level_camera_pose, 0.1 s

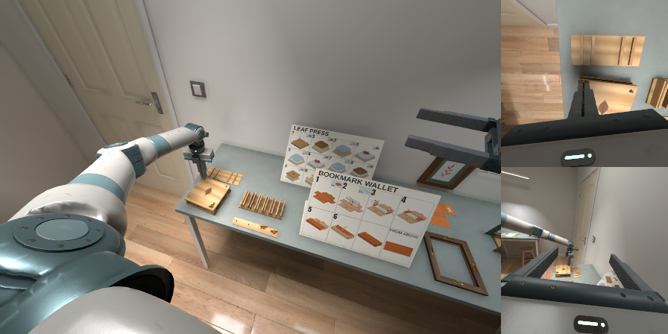R 375 258 393, -78 10 62, 62 0 78, 128. L -236 758 717, 0 100 0, 99 0 -16, 2. Base. Camera 833, 0 70 72, 100 0 0
R594565348422510562562500578128 L441690429500600500599500484002 B500500500

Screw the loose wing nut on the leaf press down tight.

R594565348422510562562499578128 L441690429500600500599500483040
